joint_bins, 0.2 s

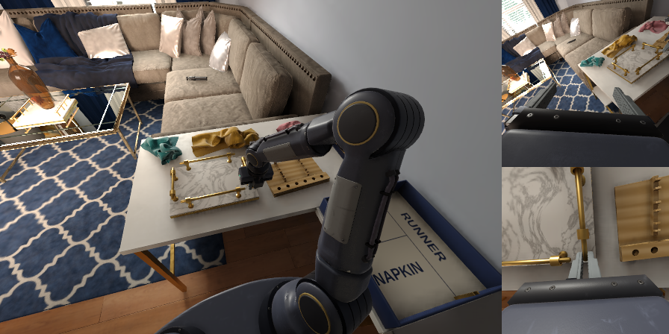R joints -10 28 -5 110 -30 34 32, 473 -181 66, 22 3 -98, -8 -100 -5, 9. L joints 38 -9 -17 95 53 77 57, 377 443 370, 81 -41 -42, -56 -73 -38, 110. Torso joints 417. Base. Head -19 47. Camera 47 -25 669, 64 -22 -74, -33 -94 0

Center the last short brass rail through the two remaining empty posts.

131 133 130 118 131 132 123 0 128 128 128 128 128 128 128 255 128 128 128 128 128 128
